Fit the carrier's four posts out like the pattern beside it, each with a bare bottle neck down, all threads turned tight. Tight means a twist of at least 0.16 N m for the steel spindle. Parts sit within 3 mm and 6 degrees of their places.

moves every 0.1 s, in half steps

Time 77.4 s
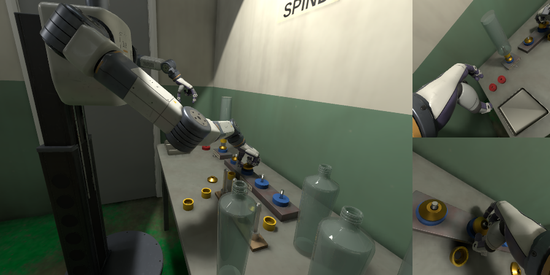C518 R552600447502600501599498513026t516519607i516575607m506545563r490542556l478542551e488534371 L471535541500600500401500486070t515496624i523411625m507410625r490460566l479461559e367475558

R500516500
hold
R498508502
hold
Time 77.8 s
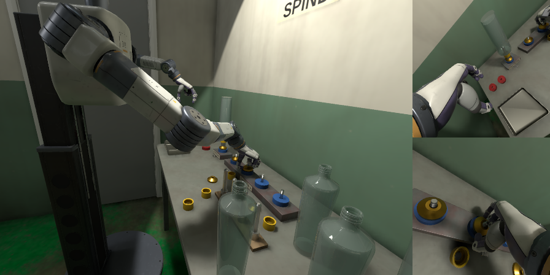C518 R552601447502600502599498513026t517519607i516575607m506546562r490542556l478542551e488534371 L471535541500600500401500486070t515496624i523411625m507410625r490460566l479461559e367474558

hold
hold
R498500502t500508498i501493499
R500498502t501500500i500499500m500500499
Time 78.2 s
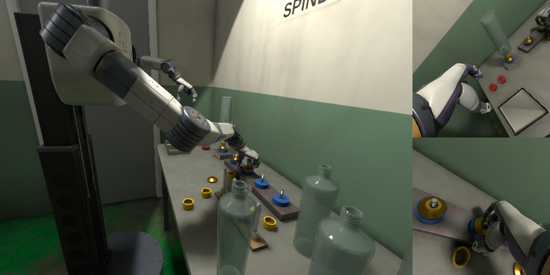C518 R552601447502600501599498513026t516519607i516575608m506545563r490542556l478542551e488534372 L471535541500600500401500486070t515496624i523411625m507410625r490460566l479461559e367474558

R500494502t500498501i500502500
R500490502t499495503i499504501
R500488502t498492508i499509510m500500502r500499502l500499501
R500486502t498486515i499513518m500500505r501497503l500500503
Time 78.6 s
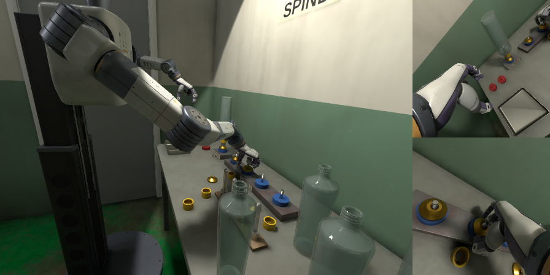C518 R552600447502600502599498514034t516514610i515580611m506545562r490542556l478542551e488534371 L471535541500600500401500486070t515496624i523411625m507410625r490460566l479461559e367474558

R500476500498500500500t500489514i500509514m500498510r500499506l500499503
R500460498t501492509m500500506l501498506
R500438498t501499502i500501501m500500506r500500504
R500422498t501499501m500500504r500500502l500500503
